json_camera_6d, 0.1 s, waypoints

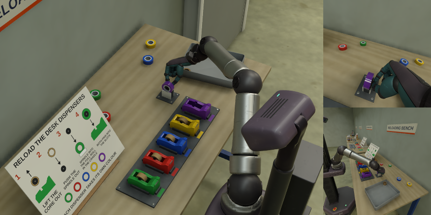R 39 -104 2030, -23 89 38, -85 -38 37, 0, tips 16 38 122, 17 54 123, 7 43 70, -10 40 62, -21 39 56. Base. Camera 1440, 0 -70 -72
{"arm": {"position": [0.039, -0.104, 2.030], "rotation": [-0.475, 0.241, -0.846, -0.849, -0.378, 0.369], "gripper": 0.000, "thumb": [0.016, 0.038, 0.122], "index": [0.017, 0.054, 0.123], "middle": [0.007, 0.043, 0.070], "ring": [-0.010, 0.040, 0.062], "little": [-0.021, 0.039, 0.056]}, "base": [0.000, 0.000, 0.000]}

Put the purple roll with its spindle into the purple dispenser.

{"arm": {"position": [0.038, -0.102, 2.028], "rotation": [-0.473, 0.243, -0.847, -0.851, -0.376, 0.368], "gripper": 0.000, "thumb": [0.015, 0.036, 0.123], "index": [0.016, 0.057, 0.124], "middle": [0.007, 0.043, 0.073], "ring": [-0.010, 0.040, 0.065], "little": [-0.021, 0.039, 0.059]}, "base": [0.000, 0.000, 0.000]}
